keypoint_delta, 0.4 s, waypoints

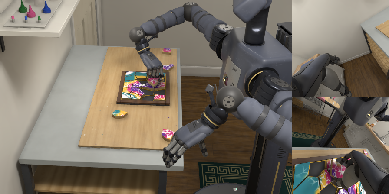R 51 964 1651, 0 100 1, 70 0 -71, 31, tips 15 15 124, 15 76 125, 6 45 63, -10 42 56, -22 42 51. L 125 787 904, 0 100 0, 98 0 20, 96, tips 15 12 123, 21 -106 124, 4 -106 125, -13 -107 122, -28 -104 102. Base. Camera 1867, 1 54 84, 100 -1 0

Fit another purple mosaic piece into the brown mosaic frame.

R521507452501500468499500527t500512498i501489498m500500500r500500501l501500500 L500500500500500500500500500 B500500500
